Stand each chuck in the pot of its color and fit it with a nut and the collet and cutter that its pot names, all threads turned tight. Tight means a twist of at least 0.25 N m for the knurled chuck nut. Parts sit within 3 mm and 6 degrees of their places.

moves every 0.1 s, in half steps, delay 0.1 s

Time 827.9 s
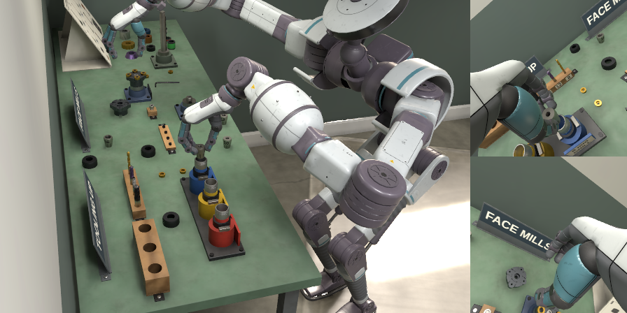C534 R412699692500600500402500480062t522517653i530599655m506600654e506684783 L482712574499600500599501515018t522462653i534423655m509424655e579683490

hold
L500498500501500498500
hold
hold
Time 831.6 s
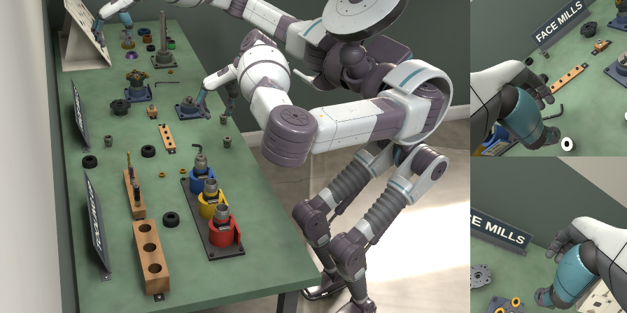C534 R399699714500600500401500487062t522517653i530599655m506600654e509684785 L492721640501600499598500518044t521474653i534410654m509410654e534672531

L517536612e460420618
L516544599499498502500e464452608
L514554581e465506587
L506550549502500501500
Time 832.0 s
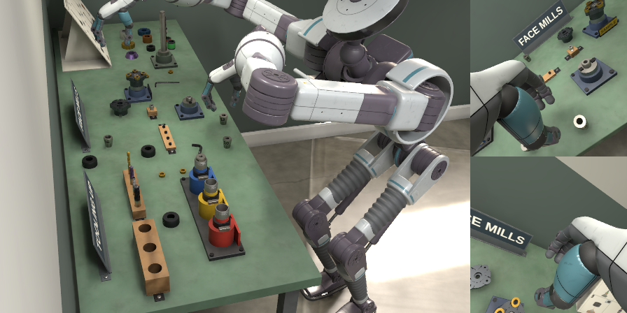C534 R399699714500600500401500488062t522517653i530599655m506600654e509684785 L497730666500600499598500520044t521474653i534410654m509410654e522662560

L502538520e486542516
L501520503e493536502
hold
hold
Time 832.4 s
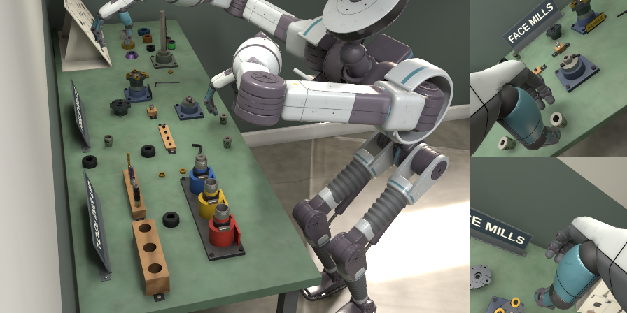C534 R399699714500600500401500487062t522517653i530599655m506600654e509684785 L497737671500600500598500520044t521474653i534410654m509410654e520667562

hold
L499508504t500498500i500501500m500501500
L497516508t500495500i500505500m500505500
L498526506
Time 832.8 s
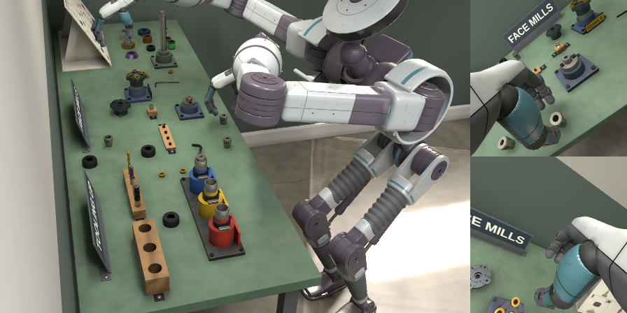C534 R399699714500600499401500487062t522517653i530599655m506600654e509684785 L497737671500600500598500520044t521474653i534410654m509410654e520668562

L499530502t500496500i500505500m500505500
L500524500t500497500i500505500m500505500
L501516498t500497500i500505500m500505500
L501508498t500497500i500505500m500505500
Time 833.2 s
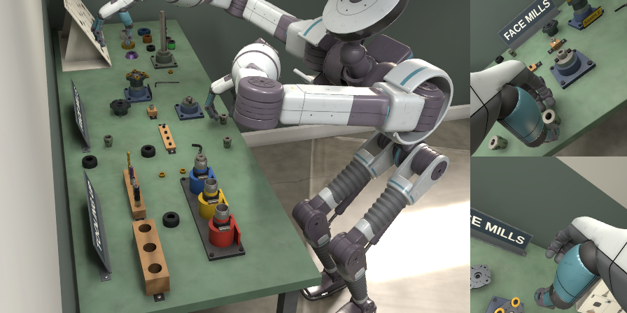C534 R399699714500600500401500487062t522517653i530599655m506600654e509684785 L497743672500600500598500520033t521469653i534416655m509416654e519671563

Lt500497500i500505500m500505500
Lt500496500i500505500m500505500
Lt500496500i500505500m500505500
Lt500496500i500505500m500502500
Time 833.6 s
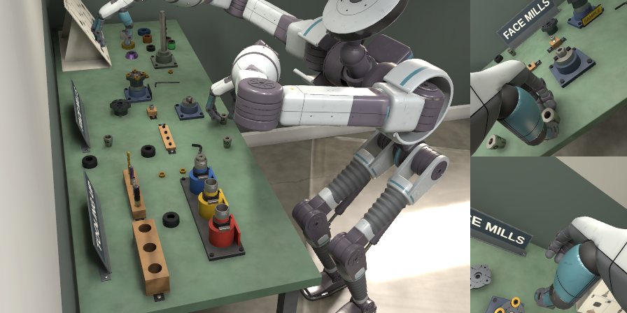C534 R399699714500600500401500487062t522517653i530599655m506600654e509684785 L497744672500600500598500520023t521466653i534422655m509422654e519672563

Lt500498500i500501500
Lt501492498i499503499m500503498
Lt501488497i499504498m500505498
Lm500505498
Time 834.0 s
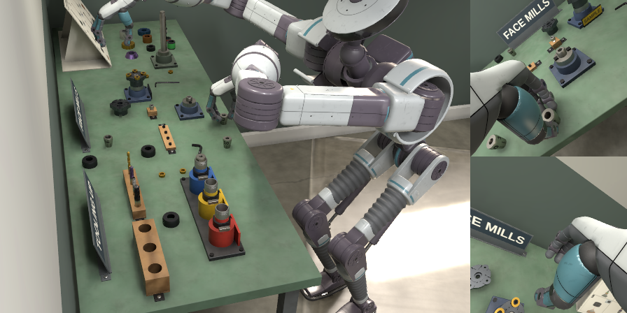C534 R399699714500600500401500487062t522517653i530599655m506600654e509684785 L497744672500600500598500520020t521464653i534424655m509424654e519672563

Lt501488497i499507498m500507498
L500498500
L500484500
L501462498
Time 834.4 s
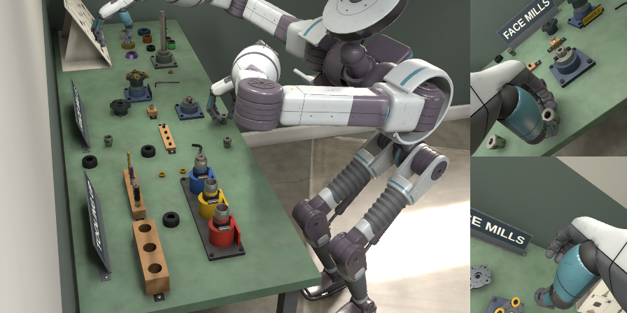C534 R399699714500600500401500487062t522517653i530599655m506600654e509684785 L497744672500600500598500520019t521464653i534425655m509424655e519672563

L500428481500498500500e514456479
L499402461500494500500t501487497e522442461
L501404430500492500500t502486496m499507497e542414436
L502424403501492498500t502483496i498508498m499508497e556418414
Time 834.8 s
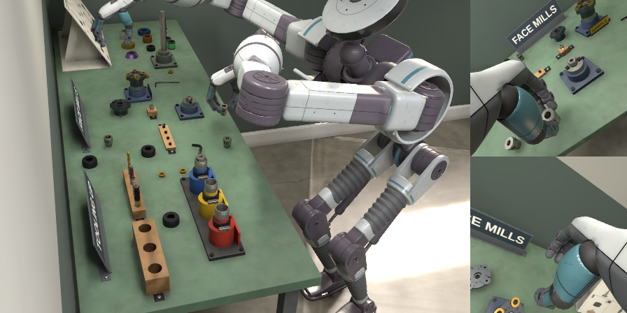C534 R399699714500600499401500487062t522517653i530599655m506600654e510684785 L497730668500600500598500521019t521464653i534425655m509425655e522664559

L502450382501494498500e565448394
L499470370500492500500e567484382
L501484365498492499500i499509497e572502381
L501486365499492497500e579508384
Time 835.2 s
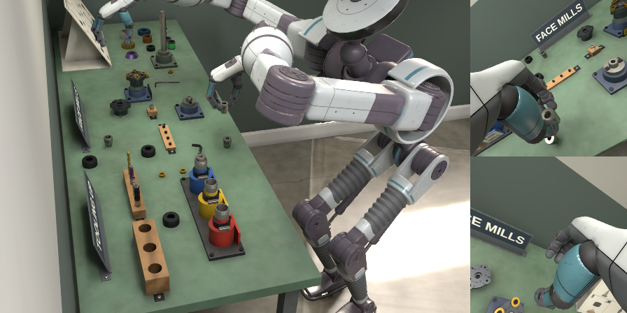C534 R399699714500600499401500487062t522517653i530599655m506600654e510684785 L497718645500600500596500527018t521463653i534425655m509424655e535653537

L503486367501492498500e589508387
L503488365500492500500e597506394
L503488365498492499500e601508402
L501488365498492499500e604514410
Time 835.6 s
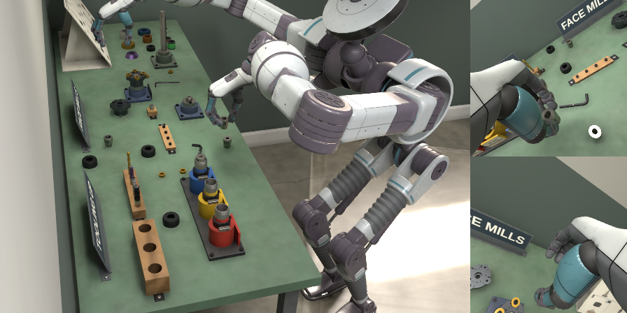C534 R399699714500600499401500487062t522517653i530599655m506600654e510684785 L498715613500600500594500533018t521463653i534425655m509425655e559655508

L501488367498492499500e606520417
L501486367500492500500e605534425
L503488367500492500500
L503488365500492500500
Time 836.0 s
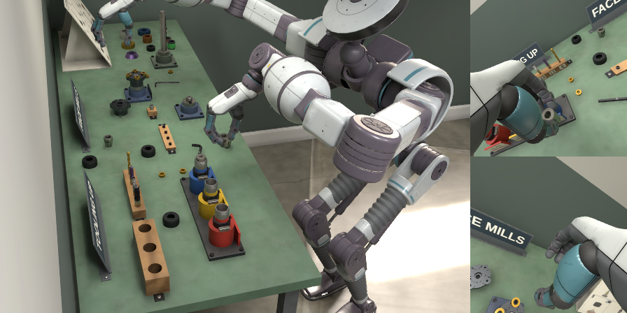C534 R399699714500600499401500487062t522517653i530599655m506600654e510684785 L498713588500600500593500537018t521463653i534425655m509425655e576660495

L503488365498492499500
L501488367498492499500e603514460
L501488367500492500500e601514468
L501488367499490502500e592514475
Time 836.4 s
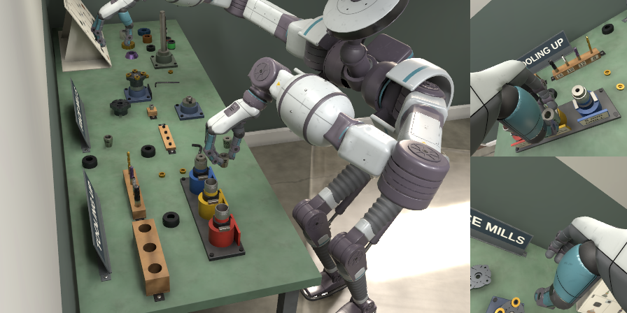C534 R399699714500600499401500487062t522517653i530599655m506600654e510684785 L499710556501600500590499543018t521463653i534425655m509425655e605666482

L501492371497492501500
L500492379497494501500
L502506403500496500500
L501510430
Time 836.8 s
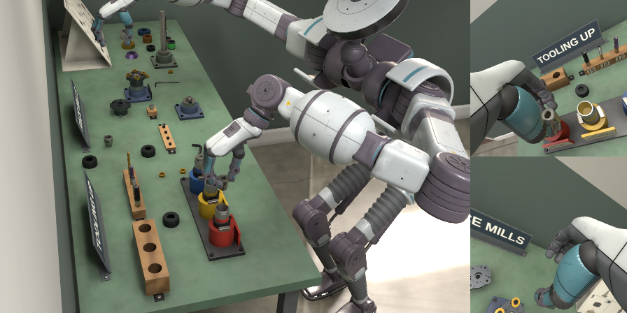C534 R399699714500600499401500487062t522517653i530599655m506600654e510683785 L499709532500600500588500547018t521463653i534425655m509425655e617670479

L501514462
L499512485e507500498
hold
L499502502
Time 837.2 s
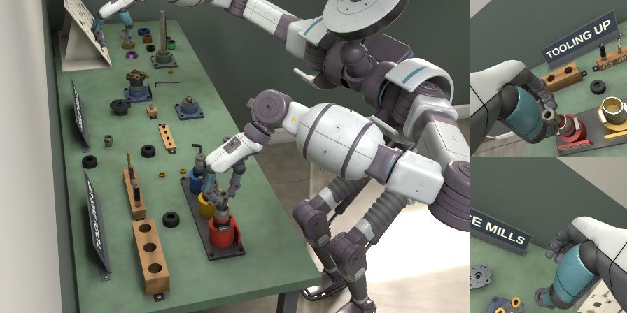C534 R399699714500600500401500487062t522517653i530599655m506600654e510684785 L499712522500600500588500548018t521463653i534425655m509425655e623672478

hold
hold
L499508502
L499516502
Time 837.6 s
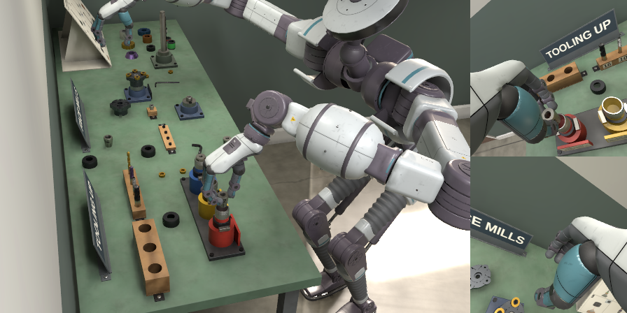C534 R399699714500600500401500487062t522517653i530599655m506600654e510684785 L499712522500600500588500548018t521463653i534425655m509425655e623672478

L499524502
L500528500
L500524500
L500516500
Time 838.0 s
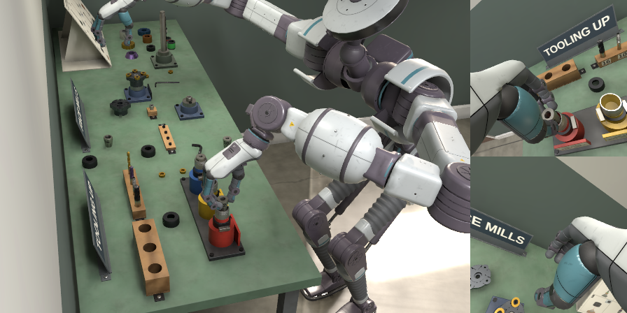C534 R399699714500600500401500487062t522517653i530599655m506600654e510684785 L499717522500600500588500548018t521463653i534425655m509425655e623674478

L500508500
hold
hold
Rt500499500i500502500
Rt500493502i501509502m500505501
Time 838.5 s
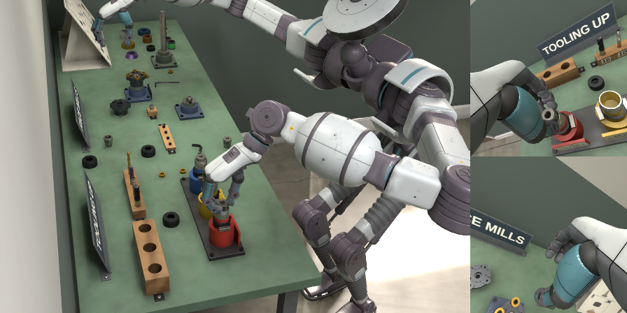C534 R399699714500600499401500487062t522517653i530599655m506600654e510684785 L499718522500600500588500548018t521463653i534425655m509425654e623675478

Rt500483502i502518502m501515502
Rt500476500i503526499m502524501
Rt501480498i503518498m503525499
Rt500485497i502510498
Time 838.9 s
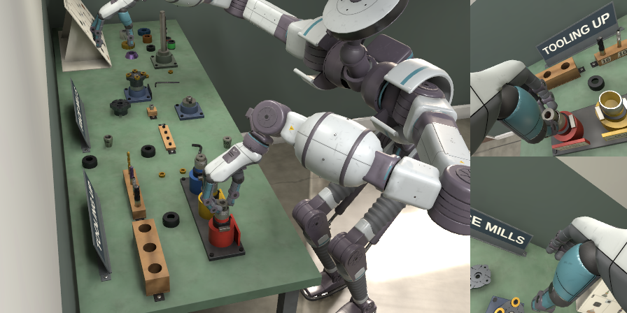C534 R399699714500600500401500487094t521501655i531617656m507614656e510684785 L499718522500600500588500548018t521463653i534425655m509425654e623675478

Ri501505499
hold
hold
hold
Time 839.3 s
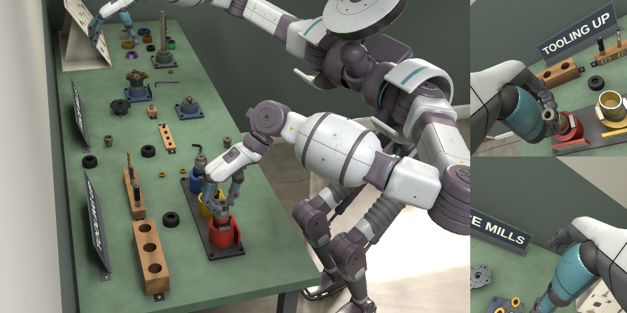C534 R399699714500600500401500487119t521486652i534630654m509630654e510684785 L499718522500600500588500548018t521463653i534425655m509425654e623675478

R500504481500502500500t500503501i500494501m500496500 L500502500t501492498i499504499m500504499
R502510458500508500500t500507501i500491501m500493500 L500500500t500499500i500501500m500501500
R505522425500526500500t500510501i500489500m500490500 Lt500501500i500499500m500499500
R506534405500542500500t500511501i500490500m500489500 L498496499
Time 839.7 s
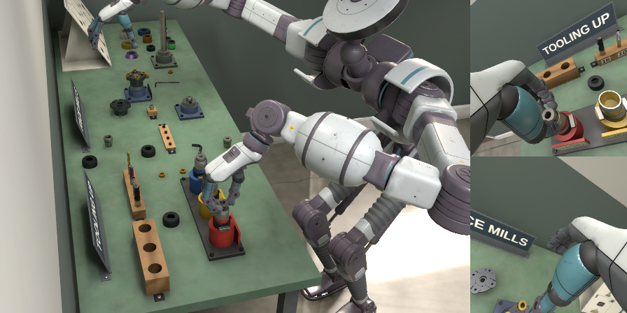C534 R399701709500600499400500492112t521491653i533622655m509625654e508684784 L499718522500600500588500548020t521465654i535425655m509425655e623675478

R508540388500550500500t500510500i500490500m500489500e426496440 L498480499t500500499i500499500m500499500e499498497
R508540386501554498500t500510500i500489500m500489500e416492426 L505462493t500500499i500499500m500499500e504480501
R508538388502556501500t500511500i500489500m500489500e411492411 L529458466500496500500t500504500i500494500m500494500e540480500
R508542388502556501500t500511500i500489500m500489500 L558464433500490500500t500507501i499490500m500491500e575494497
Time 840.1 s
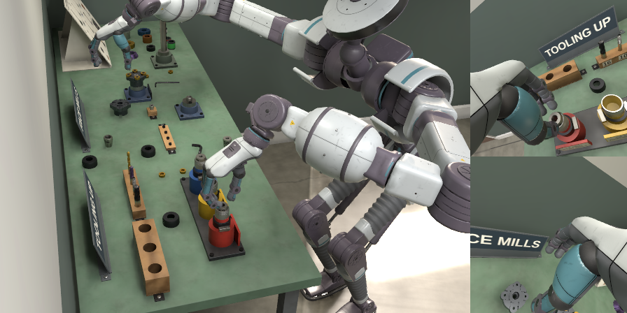C534 R401710683500600499406500534082t521505653i533607655m509609654e489683768 L501712519500600500587500549023t521466653i535422655m509422655e626673478

R508540386500554500500t500511500i500489500m500489500 L576472412500486500500t500510501i499488500m500488500e596504498
R509540384501554498500t500510500i500489500m500489500 L580480407500486500500t500511500i499488500m500488500e597508502
R508540386501554498500t500510500i500490500m500489500e420500372 L577482408500486500500t500511500i500489500m500488500e597512502
R508544386503554499500t500509500i500495500m500495500e432470370 L577482408500486500500t500510500i500490500m500490500e592512509
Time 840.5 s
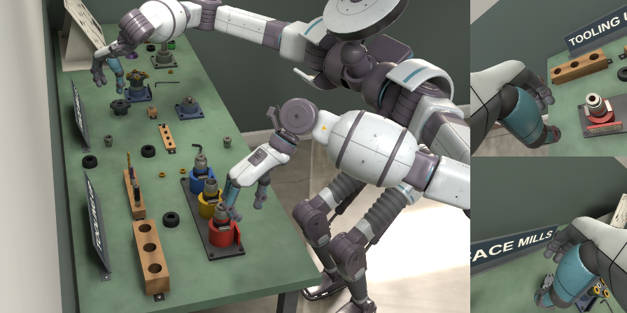C534 R403719659500600499426501568056t521518653i533593655m509596654e472684743 L517707501500600500582500558050t521478654i534408655m509407655e646674478

R508546388503554499500t500508500i500497500m500495500e443436367 L577482408500484500500t500506500e592512511
R506544392503554499500t500501500i500497500m500498500e456426368 L579480409500484500500
R508550405500550500500t501508499i500493499m500493499e466448375 L579482409501484498500
R505554421500542500500t500501500i501500500m500499500e475472391 L577482408501484498500
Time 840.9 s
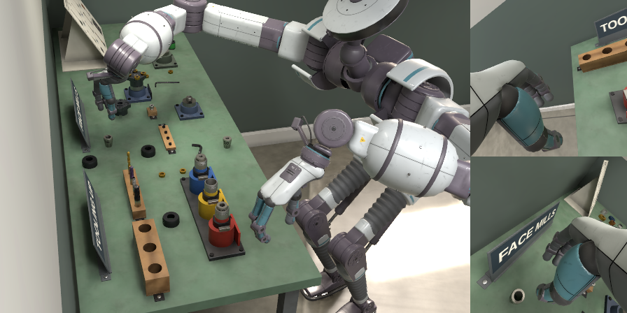C534 R404727639500600500454500589046t521524653i533590655m509591654e464674722 L532704484500600500576500565062t521483654i534401655m509401655e661676480

R503548450500526500500t500505500i500499500m500498500e486482427 L577482408498484499500
R500536477500512500500t499498500i500503500m500502500e494486464 L576482410498486499500
R500516494i500502500m500501500e498490489 L572480417498486499500
Rt500498500 L567484426500488500500
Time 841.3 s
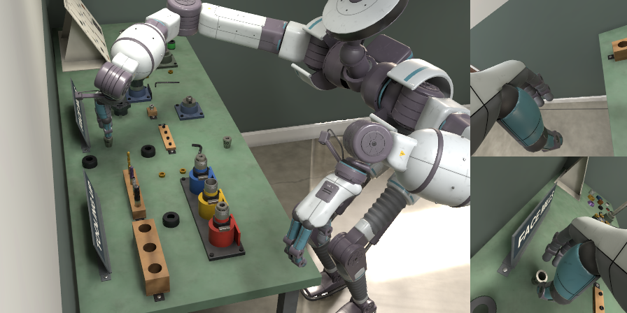C534 R405736630500600500470500595043t521526653i534589654m509590654e460669706 L550700462500600500567500574062t521483654i534401655m509401655e678680485

R500500500 L547492445
R500502500 L530500464498496499500
L512502485
hold
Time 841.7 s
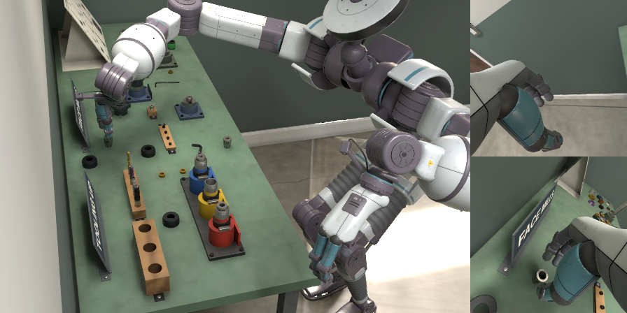C534 R405736630500600500469500595044t521526653i534590654m509590654e460669706 L557699454500600500564500577062t521483654i534401655m509401655e683682487

hold
hold
hold
R501510503t500504500i500497500m500497500e500498500
R500520506t500505500i500495500m500496500e502492501 Le502498501
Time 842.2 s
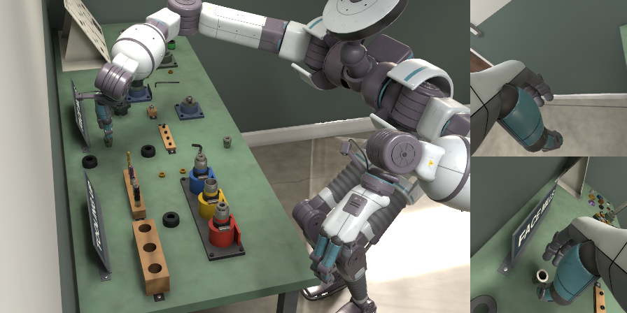C534 R405736630500600500469500595044t521526653i534590654m509590654e460669706 L557699454500600499564500577062t521483654i534401655m509401655e683682487

R500530506t500505500m500496500e503486499
R501536503t500504500i500495500m500496500e502486494
R501530498t500504500i500495500m500496500e501484490
R501520498t500504500m500496500e501488492
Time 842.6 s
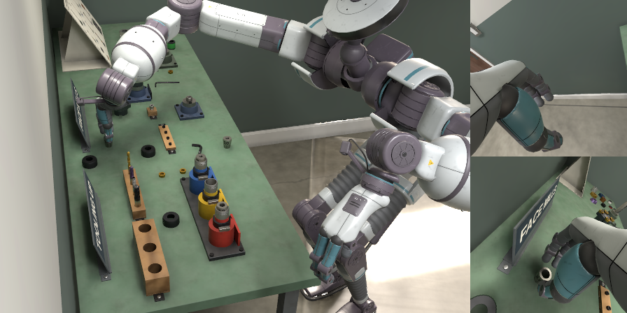C534 R405743631500600500469500595033t522531653i534584655m509585654e461666705 L557699454500600499564500577062t521483654i534401655m509401655e683682487

R498506499t500504500i500495500m500496500e500492494
Rt500504500i500495500m500496500
Rt500504500i500495500m500496500
Rt500499500i500498500m500496500
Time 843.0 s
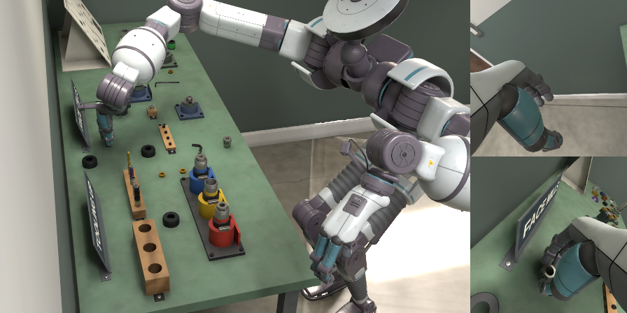C534 R405745631500600500469500595024t522535653i534579655m509581654e461665704 L558699454500600499564500577062t521483654i534401655m509401655e683682487

Ri500501500m500496500
Rt500504499i500498499m500499500
Rt501512498i499495499m500498499
Ri499494499
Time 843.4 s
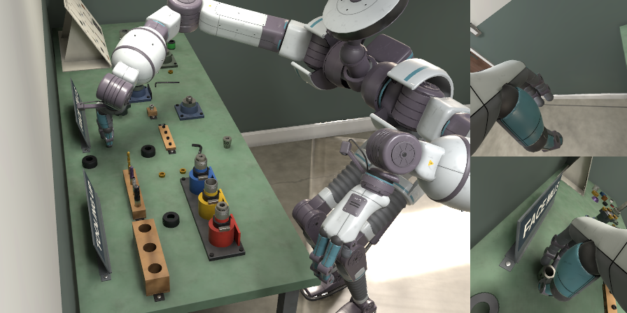C534 R405745631500600500469500595023t522534653i534578655m509577655e461665704 L557699454500600499564500577062t521483654i534401655m509401655e683682487

Rt500509498i499495499
Rt501509497i499494498m500496498
R500498500t501511497m500495498
R500484500i499494498
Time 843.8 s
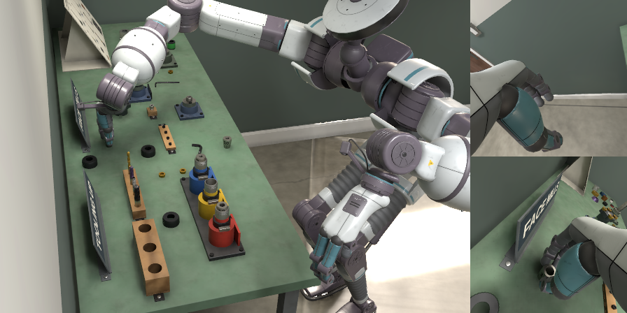C534 R405745630500600500469500595020t521537653i534577655m509578654e461665704 L557699454500600499564500577062t521483654i534401655m509401655e683682487

R503464497500494500500t502512497
R518430485500476500500i499494498
R534406470500456500500t502513497i499493498m500494498
R557406448500440500500t502515496e518446521
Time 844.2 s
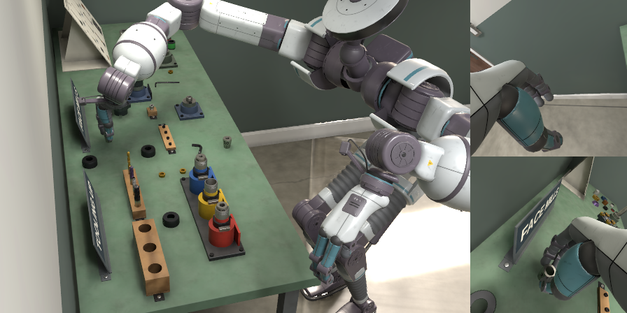C534 R406738629500600500462500593020t521537653i534577654m509578654e462662706 L557699454500600499564500577062t521483654i534401655m509401655e683682487

R576426429500432500500t502516496i499492498m499493497e515454512
R587450416500430500500e511464504
R591468411500430500500e508472496
R595478411501428498500t503514496e505478491
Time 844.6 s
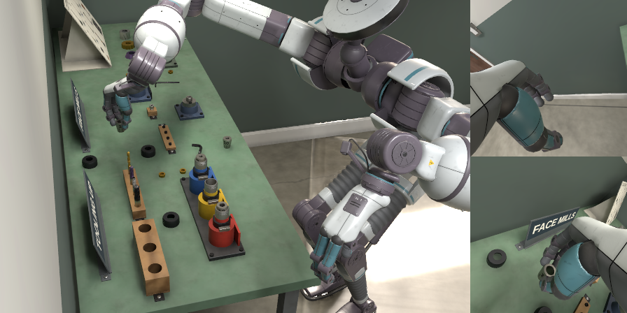C534 R420721615499600500424500566018t521539653i534577655m508578654e465652709 L558699454500600499564500577062t521483654i534401655m509401655e683682487

R595478411499428497500e504482489
R595476411499428497500e503486486
R595478411498430499500e502486482
R594480408498430499500e491516478
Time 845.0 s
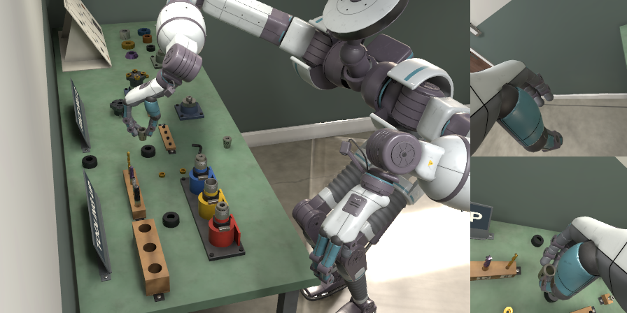C534 R440716597500600501402499519018t521539653i534577655m508578654e466647706 L557699454500600499564500577062t521483654i534401655m509401655e683682487

R595478406499428497500e487524476
R593480410499428497500
R594478408499428497500
R596480409497428497500e497498461
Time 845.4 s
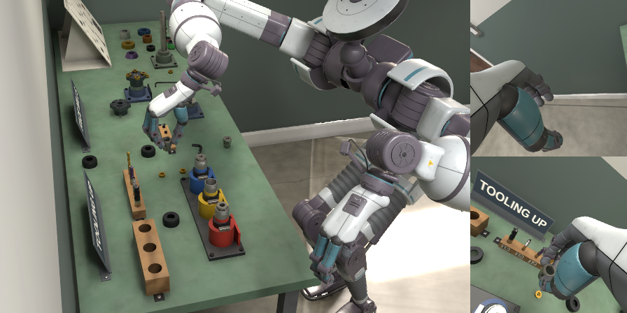C534 R463711575499600501408499461018t521539653i534577655m508578654e464649697 L557699454500600499564500577062t521483654i534401655m509401655e683682487

R594480408497430497500
R591486411497436497500
R583498417499444497500i498491497
R563512435499464497500e496512446
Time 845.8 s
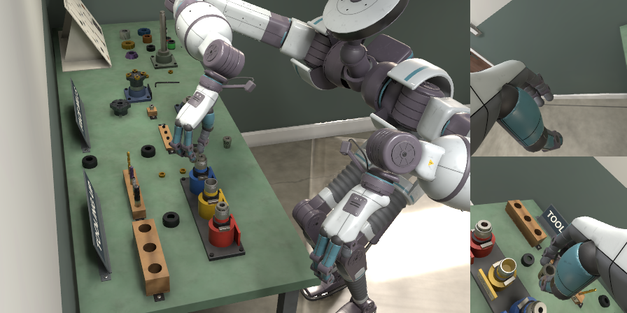C534 R480707559499600501433500426018t521539653i534577655m508578654e464649689 L558699454500600499564500577062t521483654i534401655m509401655e683682487

R541522457497484497500e500506460
R521524478e497512478
R507518492e497512490
hold
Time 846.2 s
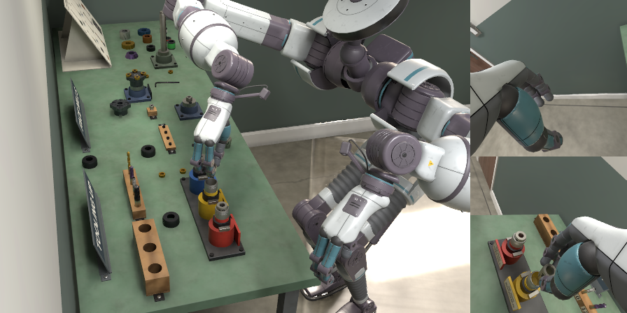C534 R490711548500600500447500415018t521539653i534577654m508578654e463650680 L557699454500600499564500577062t521483654i534401655m509401655e683682487

hold
hold
hold
R499510502
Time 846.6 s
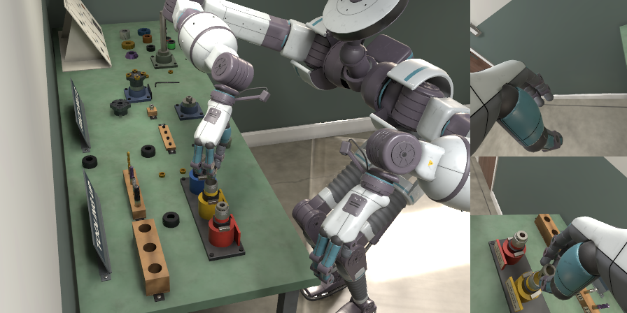C534 R490712548500600500446500416018t521539653i534577654m508578654e463651680 L557699454500600499564500577062t521483654i534401655m509401655e683682487

R497520501
R497528501
R498530499
R500526500
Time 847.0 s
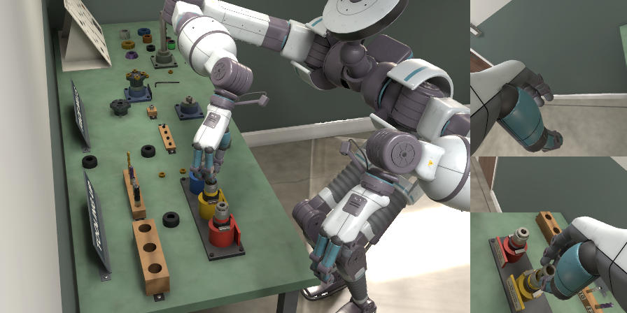C534 R490716548500600500446500416018t521539653i534577654m508578654e462653680 L557699454500600499564500577062t521483654i534401655m509401655e683682487

R502518501
hold
R500502500
hold
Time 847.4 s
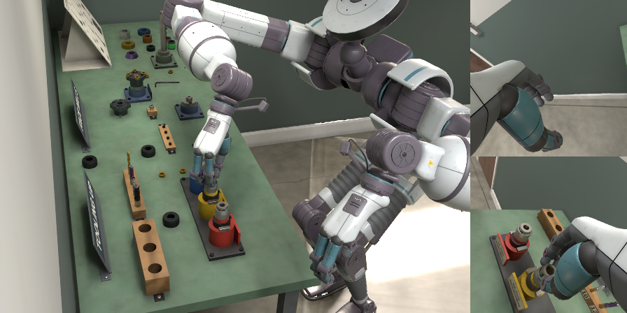C534 R490720548500600500446500416018t521539653i534577654m508578654e462655679 L557699454500600499564500577062t521483654i534401655m509401655e683682487

hold
Rt501510497i498493498m500496498
R500498500t500504499i499498499m500498499
R500496500t500499500i500501500m500501500
R500492500
R500478500i500501500m500501500
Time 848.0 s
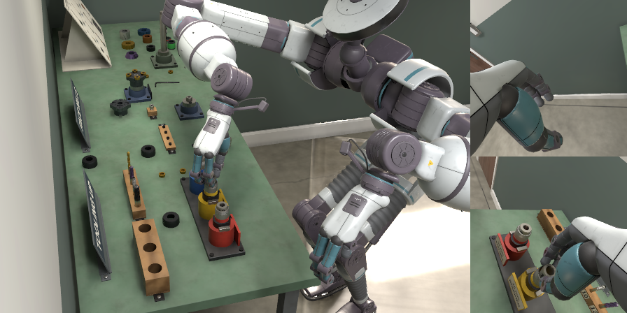C534 R490719548500600500446500416020t521537653i534577654m508578654e462655679 L557699454500600499564500577062t521483654i534401655m509401655e683682487

R494462504500502500500t501500500i500501500m500501500
R465454520500512500500t500497500i500503500m500503500e508472526
R433460540500524500500t500493500i500508500m500508500
R407482554500536500500t500490500i500511500m500511501
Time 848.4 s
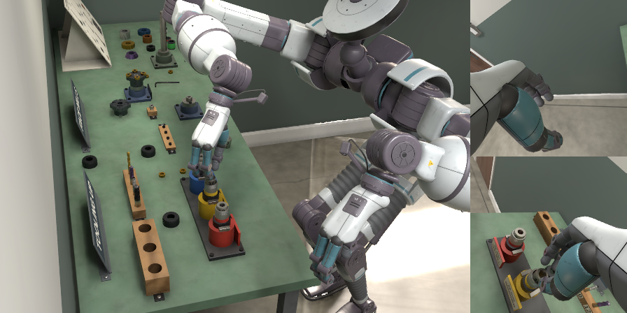C534 R485712551500600499442500419025t521535653i534580655m508581654e463651685 L558699454500600499564500577062t521483654i534401655m509401655e683682487

R396508561500544500500t500489500i500512500m501512501
R392524559502546501500t500488500i500511500m501511500e499508544
R395526558502548501500t500490500i500509500m501509500e499510540
R396526559501548503500e499512534
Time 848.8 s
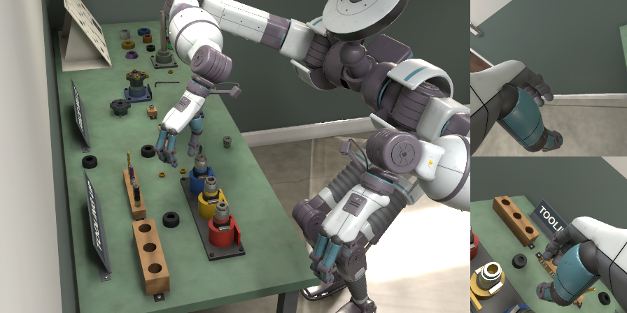C534 R463713564501600500420500441052t521522653i534594655m509595654e463653695 L557699454500600499564500577062t521483654i534401655m509401655e683682487

R394528560501548503500e499510532
R394530560502546501500
R392528559500548500500
R395528558501548503500
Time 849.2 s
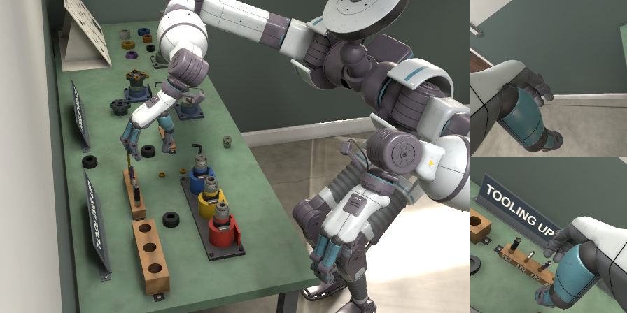C534 R444718575501600500406501467060t521518653i534598655m509599654e462655700 L558699454500600499564500577062t521483654i534401655m509401655e683682487

R395526558501548503500e499510510
R394528560501548503500
R394530560501548503500
R395536558502546501500
